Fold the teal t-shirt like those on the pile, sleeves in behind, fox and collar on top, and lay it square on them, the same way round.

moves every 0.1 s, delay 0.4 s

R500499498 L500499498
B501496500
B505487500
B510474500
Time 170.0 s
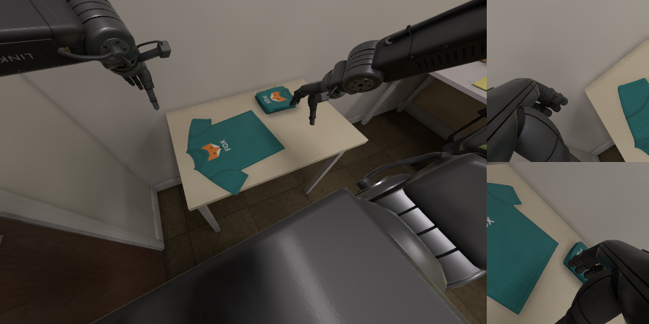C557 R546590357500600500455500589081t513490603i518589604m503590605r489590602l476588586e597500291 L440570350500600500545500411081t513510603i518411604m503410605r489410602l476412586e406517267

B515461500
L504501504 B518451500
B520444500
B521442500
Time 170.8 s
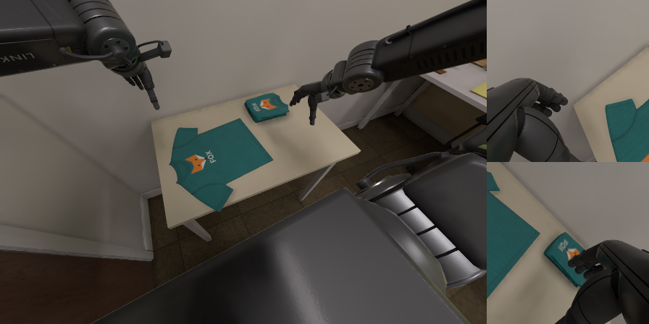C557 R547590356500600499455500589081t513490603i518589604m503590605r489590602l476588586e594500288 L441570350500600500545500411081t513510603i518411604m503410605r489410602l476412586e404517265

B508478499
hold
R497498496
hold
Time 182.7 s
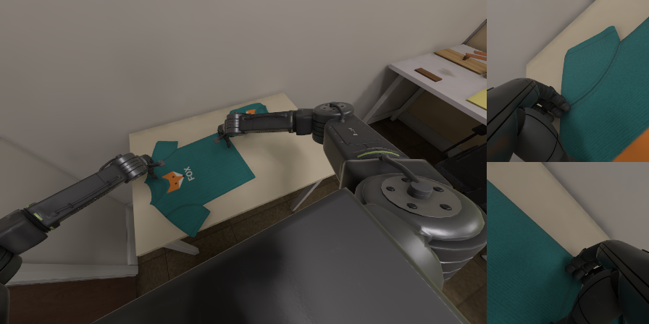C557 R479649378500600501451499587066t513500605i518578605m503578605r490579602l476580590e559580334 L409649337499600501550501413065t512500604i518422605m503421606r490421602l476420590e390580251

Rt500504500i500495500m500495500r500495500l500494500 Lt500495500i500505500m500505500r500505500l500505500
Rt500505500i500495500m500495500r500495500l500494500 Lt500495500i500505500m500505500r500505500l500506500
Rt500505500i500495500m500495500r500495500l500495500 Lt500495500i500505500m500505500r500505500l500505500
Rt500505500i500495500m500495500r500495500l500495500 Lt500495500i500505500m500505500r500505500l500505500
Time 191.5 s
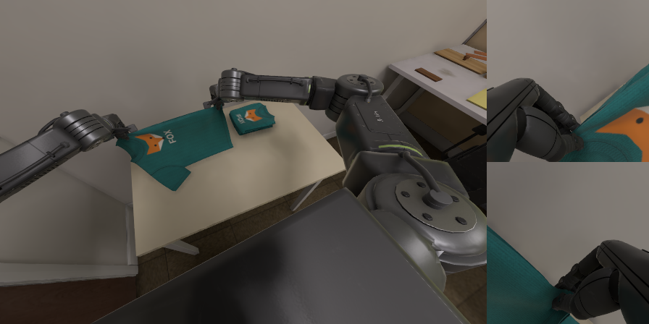C557 R475605384490597520455477586000t513532605i519543606m504542607r490538602l477540592e565564337 L403605347490597520545522413001t512471605i518456606m504456606r489461602l477460592e384563249

R491462515505502502500 L490462519505502502500e504483510
R491462516505502502500 L489462519505502502500
R491463516504502502500 L489463520505501502500
R491464516504502502500 L488464520504501502500
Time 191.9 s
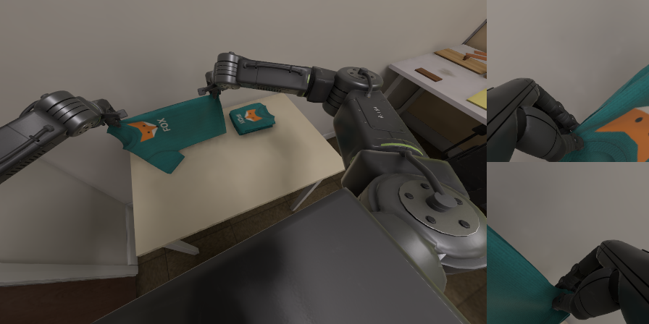C557 R473596388488597523456474586000t513532605i519543606m504542607r490538602l477540592e562561338 L400596351489597523544526414001t512470605i518456606m504456606r489461602l477460592e384559251

R491466515504501502500 L489466520504501502500
R491468515504501502500 L489468519504501502500
R491471514504501502500 L490471517504501502500
R493474513 L491473515504501502500
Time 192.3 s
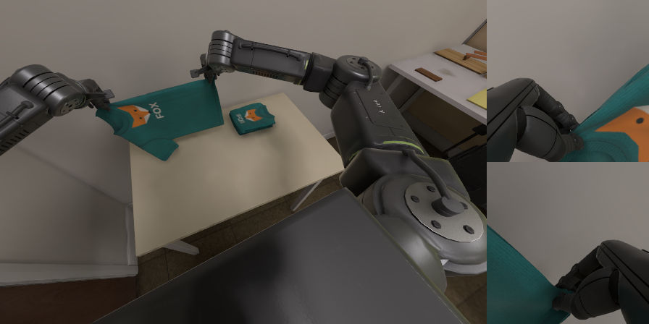C557 R471585393487595528459469586000t513532605i519543606m504543607r490538602l477540592e559556339 L397585357487595527541530414001t513470605i518456606m504456606r489461602l477460592e386554254

R494478510503501501500 L493478513
R496484507502501501500 L495485508502501501500
L497491504
hold
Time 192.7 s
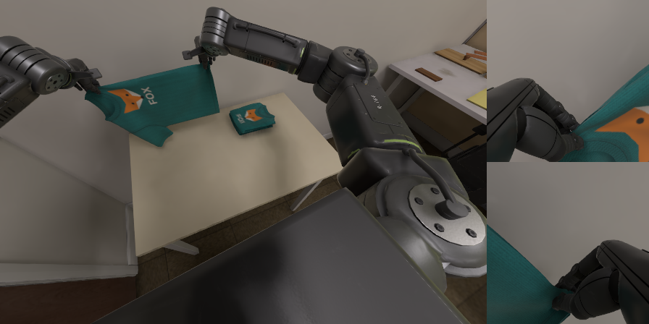C557 R467573399485594532461465585000t513532605i519543606m504543607r490538602l477540592e554552340 L393574364486594531540535415001t513470605i518456606m504456606r489461602l477460592e388550258

hold
R501499499
L501499499
hold
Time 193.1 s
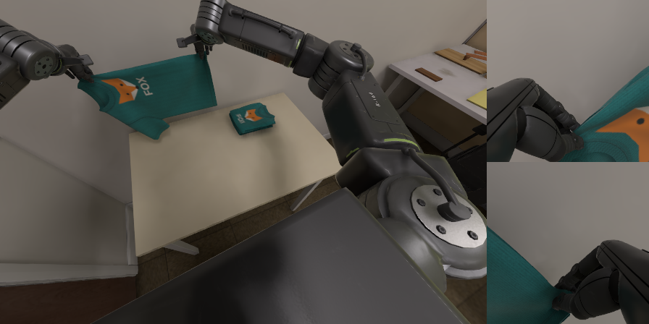C557 R465568402485593534462463585000t513532605i519543606m504543607r490538602l477540592e551550340 L391568368485593534538537415001t513470605i518456606m504456606r489461602l477460592e389549260

hold
hold
hold
L501499498
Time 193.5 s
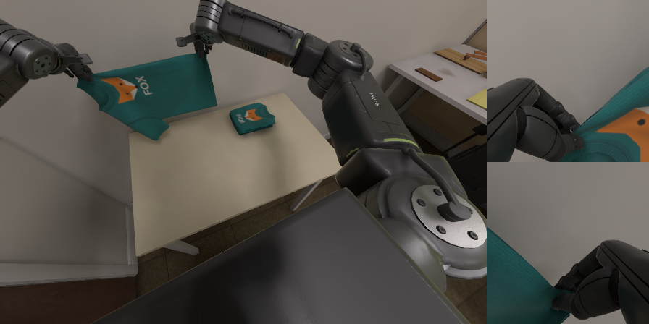C557 R465568402485593534462463585000t513532605i519543606m504543607r490538602l477540592e551550340 L391568368485593534538537415001t513470605i518456606m504456606r489461602l477460592e389548260

hold
hold
L501499499
hold
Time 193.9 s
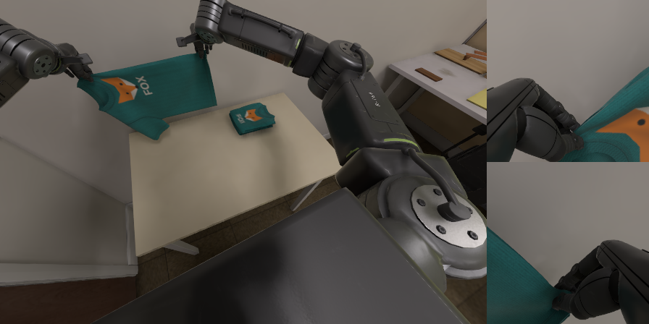C557 R465568402485593534462463585000t513532605i519543606m504543607r490538602l477540592e551550340 L391568368485593534538537415001t513470605i518456606m504456606r489461602l477460592e390548260

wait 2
R502506497e501500500 L501506497
R502513495 L502513495
R504520493 L503521492
R505524490 L505523490
R506524487 L507524487e494511490
R508522483 L508523483e493508489
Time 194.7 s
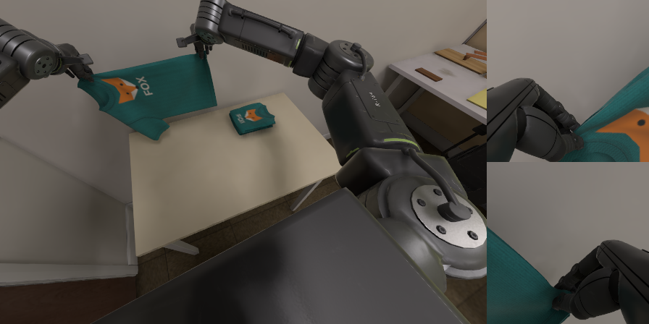C557 R465569402485593534462463585000t513532605i519543606m504543607r490538602l477540592e551550340 L391569368485593534538537415001t513470605i518456606m504456606r489461602l477460592e389549260

R511520477 L511521477501500500500
R514518472501500501500 L514519472
R517518467 L516517467501500501500
R518517464 L518517464i497523488
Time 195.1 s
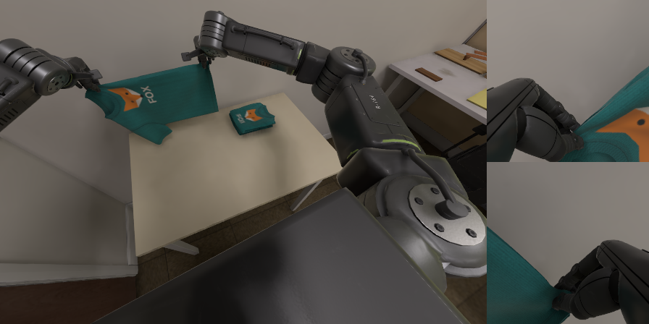C557 R467576399485593534462463585000t513532605i519543606m504543607r490538602l477540592e554553340 L392575365485593534538538415001t513470605i518456606m504456606r489461602l477460592e388552258

R518519463501500500500 L518518463
R518520464e521508494 L518520463501500500500
R518522465501500500500 L518522464
R517522465 L517523465501500500500
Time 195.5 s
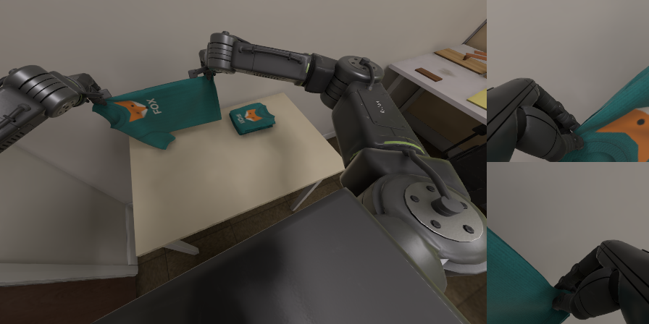C557 R471582391484592535462461584000t513532605i519543606m504543607r490538602l477540592e560556339 L396582358484592535538539416001t513470605i518456606m504456606r489461602l477460592e385555252

R517523466 L517523466
R516524467501500500500 L516524467e495510482
R516525468 L516524469501500500500e495509482
R515524470 L515524470
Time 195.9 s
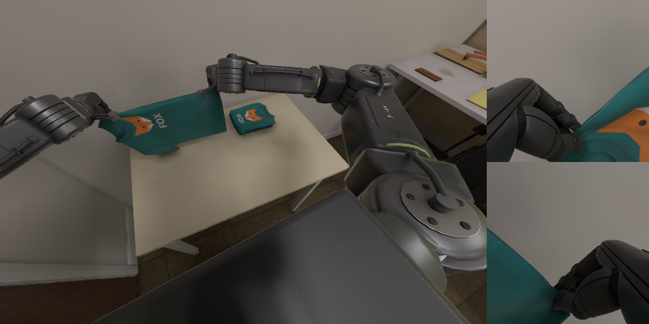C557 R476588381484592536462460584000t513532605i519543606m504543607r490538602l477540592e567559337 L402588347484592536538540416001t513470605i519456606m504456606r489461602l477460592e381558245

R514524472500500501500 L514524472
R513524474 L513523474
R512523476501500501500 L512523476500500501500
R511521478 L511521478
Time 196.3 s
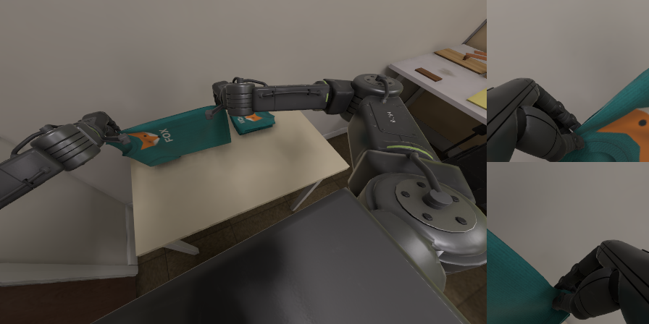C557 R481595371484591537463459583000t513532605i519543606m504543607r490538602l477540592e573563335 L406595337483591537538541417001t513470605i519456606m504456606r489461602l477460592e380562239

R509519480 L509520481501500501500
R508517483e505507496 L508516483
R506512488e503503498 L506512488
hold
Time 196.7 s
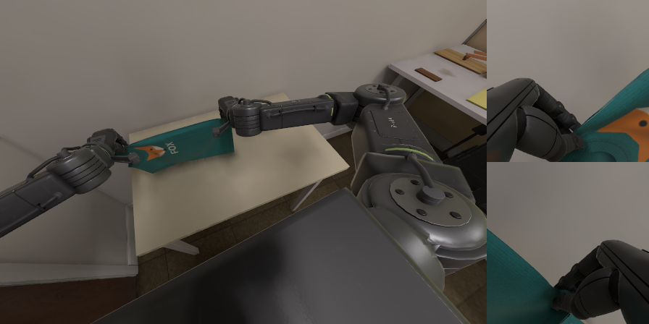C557 R485603363483591538463458583000t513532605i519543606m504543607r490538602l477540592e577567333 L410603330483591538538541417001t513470605i519456606m504456606r489461602l477460592e379566235

hold
hold
hold
L500499499
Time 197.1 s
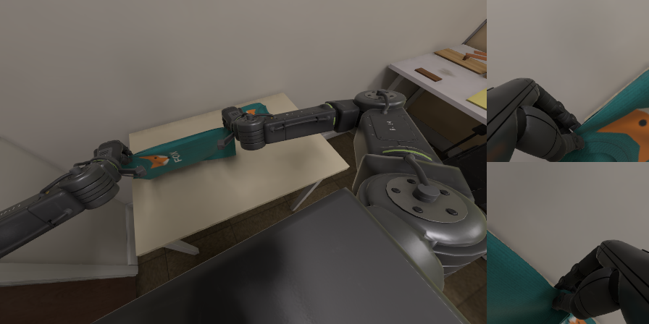C557 R487607359483591538463458583000t513532605i519543606m504543607r490538602l477540592e579570331 L412607326482591539537542417001t513470605i519456606m504456606r489461602l477460592e379569232

hold
hold
hold
L499499499
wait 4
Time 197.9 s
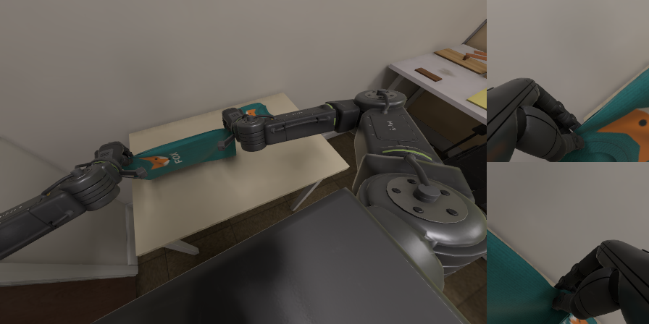C557 R487608358483591538463458583000t513532605i519543606m504543607r490538602l477540592e579569331 L413608325482591538537542417001t513470605i519456606m504456606r489461602l477460592e379569232

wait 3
R498492504500499500500 L500496502500499500500
R496485509500497500500 L499493504500498500500
R494480514500496500500 L498491506500497500500
R493479516500496500500 L497491506500496500500
R492481517500496500500 L497491506500496500500
